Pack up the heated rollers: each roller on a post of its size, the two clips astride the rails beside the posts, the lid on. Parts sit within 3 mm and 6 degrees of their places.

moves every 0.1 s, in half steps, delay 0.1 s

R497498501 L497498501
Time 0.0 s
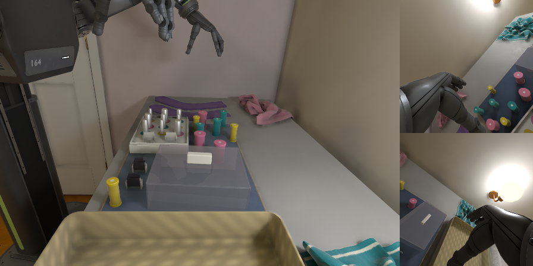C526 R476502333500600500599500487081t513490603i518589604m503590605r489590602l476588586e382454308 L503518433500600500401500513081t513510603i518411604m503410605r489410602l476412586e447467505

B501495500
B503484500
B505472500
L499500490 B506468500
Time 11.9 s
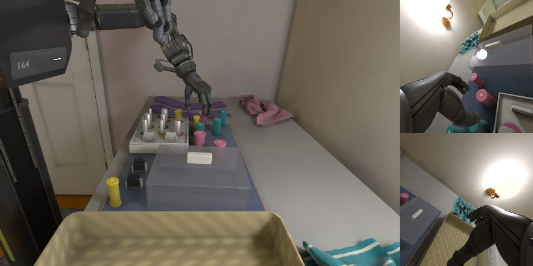C526 R477502320500600500599500487081t513490603i518589604m503590605r489590602l476588586e383454296 L502559406502600498420503560049t513491605i520430605m506430605r492466555l482467550e456491491

L574532404e532530377
L563534419499500497500e522538395
L548534437e514540416
L530530460
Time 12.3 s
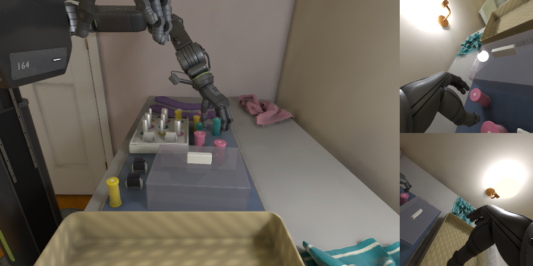C526 R477502320500600500599500487081t513490603i518589604m503590605r489590602l476588586e383454296 L513564391502600498420503560049t513491605i520430605m506430605r492466555l483467550e462495472

L516522479
L506516494
hold
L499502502
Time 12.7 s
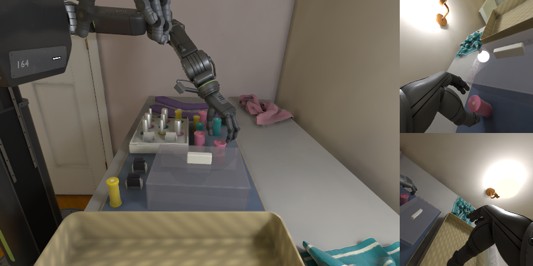C526 R476502320500600500599500487081t513490603i518589604m503590605r489590602l476588586e383453296 L517567387503600498420504560049t513491605i520430605m506430605r492466555l483467550e463499465

hold
hold
L499518502t500495500i500505500m499505500
L501538503
L501546503t500495500i500505500m500505500
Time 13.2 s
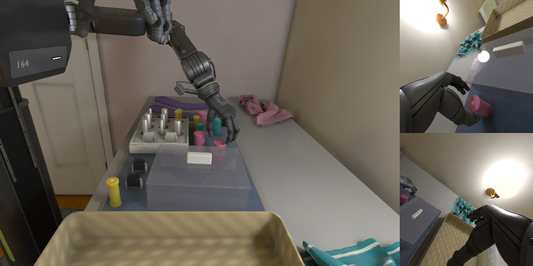C526 R476502320500600500599500487081t513490603i518589604m503590605r489590602l476588586e383453295 L517569387503600497420504560044t513489605i520433605m505432606r492466555l483467550e463500465

L501538503t500496500i500505500m500505500
L499522502t500496500i500505500m500505500
Lt500496500i500505500m500506500
Lt500496500i500506500m500506500
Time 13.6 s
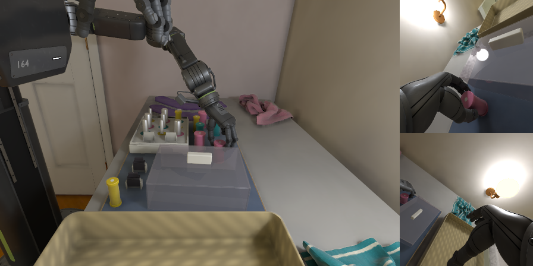C526 R477502320500600500599500487081t513490603i518589604m503590605r489590602l476588586e383453295 L517575387503600497420504560032t513484605i520439605m505439606r492466555l483467550e463504464

Lt500495500i500506500m500506500
Lt500499500i500506500m500506500
L498496503t500496499i500502499m500502499
L498482503500502500500t501489498i499503499m500503498r500500498l500500498
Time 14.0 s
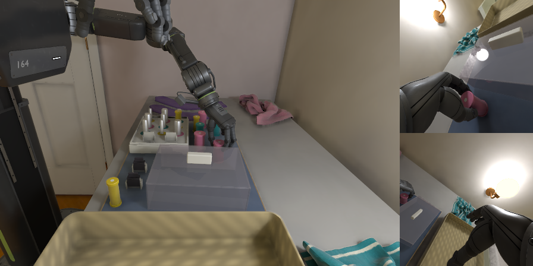C526 R476502320500600500599500487081t513490603i518589604m503590605r489590602l476588586e383453295 L517575387503600497420504560027t513484605i520444606m505444606r492466555l483467550e463505464

L495462504t501482496i499505498m500505497
L485432514500504500500i499507498m500506497r500500497e502456524
L469408526500504500500t501484496i499509498m500508497l501500498e497438545
L449398544500506500500r500500498e490430573
